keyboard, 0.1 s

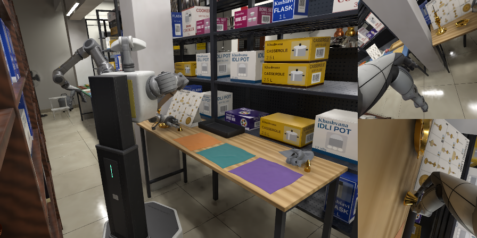R -30 559 1702, 86 47 -21, 24 0 97, 11, tips 15 31 134, 17 67 135, 7 49 68, -11 46 60. L -812 327 1746, 0 100 0, -55 0 -84, 104, tips 9 10 133, 25 -112 135, 7 -113 135, -11 -113 131. Base. Camera 597, -2 28 96, 100 6 0

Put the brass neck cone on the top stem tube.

R> r1 x11 thumb 0 0 -1
